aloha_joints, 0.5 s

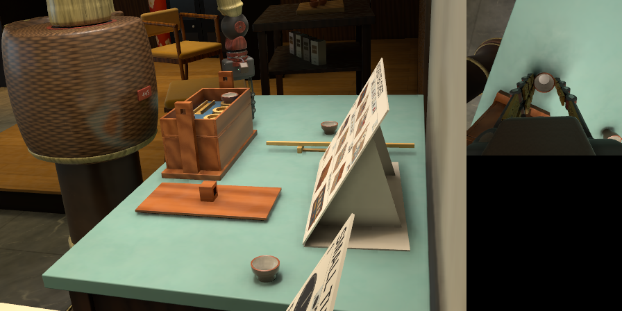R joints -51 30 61 79 1 9 -81, 317 350 818, 0 1 -100, 77 64 0, 47. Torso joints 420. Base. Camera 1029 -1159 1313, -42 84 -35, 90 42 -9
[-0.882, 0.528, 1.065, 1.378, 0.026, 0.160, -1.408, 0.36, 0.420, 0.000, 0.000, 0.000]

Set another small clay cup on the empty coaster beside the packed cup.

[-0.882, 0.457, 1.055, 1.433, 0.022, 0.187, -1.404, 0.31, 0.420, 0.000, 0.000, 0.000]
